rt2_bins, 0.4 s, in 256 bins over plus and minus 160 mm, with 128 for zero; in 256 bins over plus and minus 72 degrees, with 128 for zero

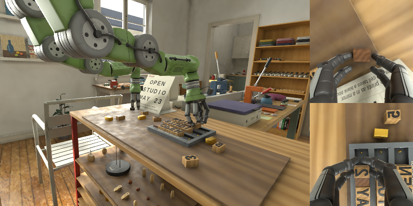R 638 -162 56, 3 -31 -95, -99 -10 0, 5, tips 18 -13 142, 18 8 141, -18 26 146, -18 -25 146. L 604 327 32, 0 0 -100, 46 89 0, 46, tips 19 31 147, 18 -31 147, -18 -31 147, -18 31 147. Base. Camera 42 -614 285, 60 78 -20, 80 -60 3

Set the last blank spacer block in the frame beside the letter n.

0 128 130 122 128 128 128 245 128 128 128 128 128 128 128 128 128 128 128 128 128 128 128 128 128 128 161 128 128 128 128 128 128 128 128 128 128 128 128 128 128 128
